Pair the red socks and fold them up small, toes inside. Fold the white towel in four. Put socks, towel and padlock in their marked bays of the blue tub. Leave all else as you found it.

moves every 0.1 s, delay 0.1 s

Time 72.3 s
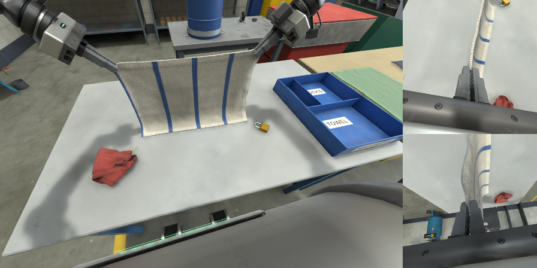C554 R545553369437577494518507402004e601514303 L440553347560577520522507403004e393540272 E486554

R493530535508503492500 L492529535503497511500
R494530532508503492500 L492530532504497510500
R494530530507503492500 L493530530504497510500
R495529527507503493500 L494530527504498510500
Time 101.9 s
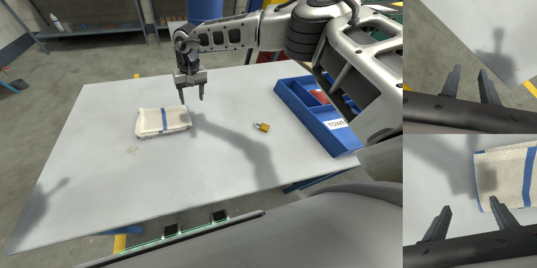C554 R490593358501600500404501472067e552521321 L372579280480597513564524427031e374524201 E486554

R476505497500506501500
R488503499
hold
hold
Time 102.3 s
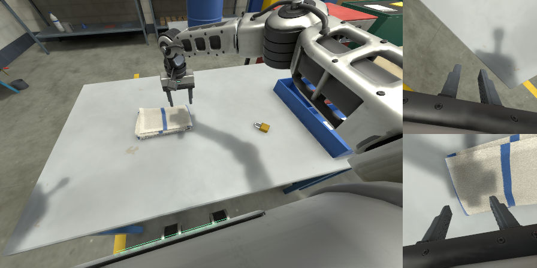C554 R481595357500600500402500480067e541524320 L372579280480597513564524427031e374524201 E486554

hold
R501505498500500501500
R502512495499500503500
R503521493499500504500e510507502
R503525492499500505500e511508502
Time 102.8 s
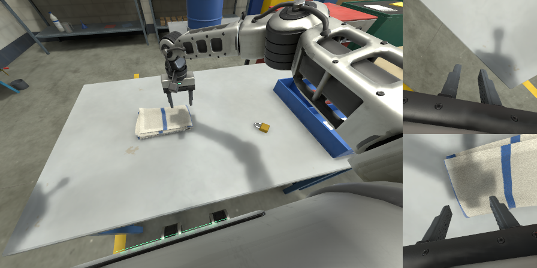C554 R482598355497600500402497480067e544526320 L372579280480597513564524427031e374525201 E486554

R502525493
R501521497
R500517499500500501500
R499512500500500501486
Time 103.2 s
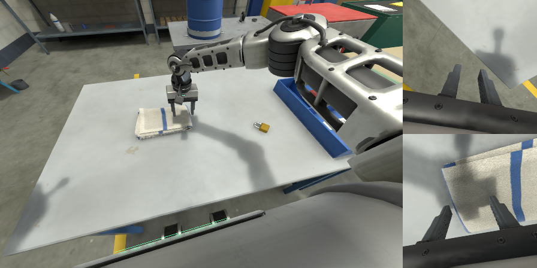C554 R482607353494600499402494480067e545529321 L372579280480597513564524427031e374524201 E486554

R498507500
R496503499500500500490
R495501499500500500490
R495500499500500500490
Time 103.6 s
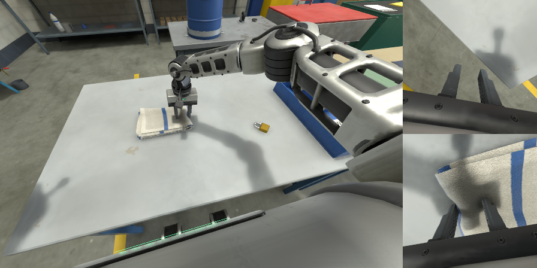C554 R481611353493600499402493480043e545531321 L372579280480597513564524427031e374524201 E486554

R495500499500500500490
R495501499500500500490
R494501498500500500490
R494501498500500499490
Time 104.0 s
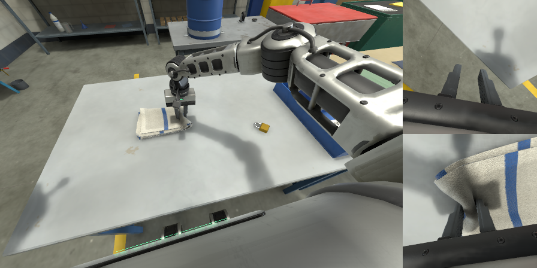C554 R479610353493600499402493480023e543531320 L372579280480597513564524427031e374524201 E486554

R495501498500500499490
R495501499500500500492
R497501499500500501492
R498501499500500500494
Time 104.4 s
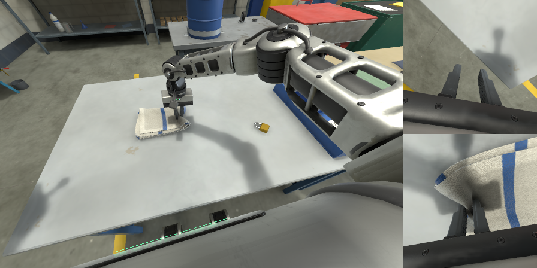C554 R477610352493600499402493480012e540532320 L372579280480597513564524427031e374524201 E486554

R500501500500500500494
R500501500499500500494
hold
hold
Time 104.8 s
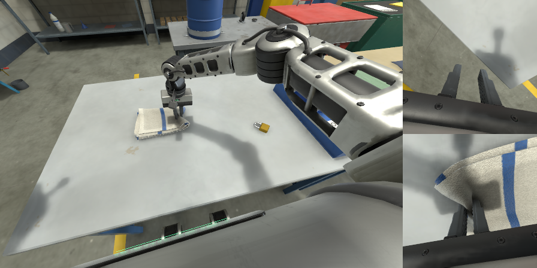C554 R477610352493600498402493480011e540532320 L372579280480597513564524427031e374524201 E486554

R504493499
R510483499501500499500
R517470499501501497500
R521459498501501496500
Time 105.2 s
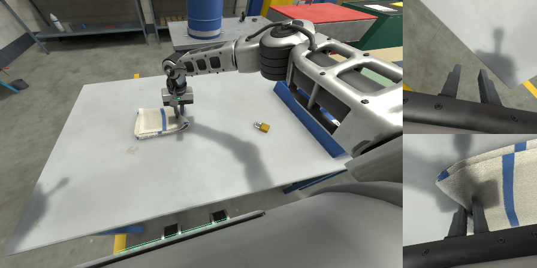C554 R479607352494600499402494480011e543529320 L372580280480597513564524427031e374524201 E486554

R524452497500501496500
R525451496500501496500
R526451496500501496500
R528452496501501495500
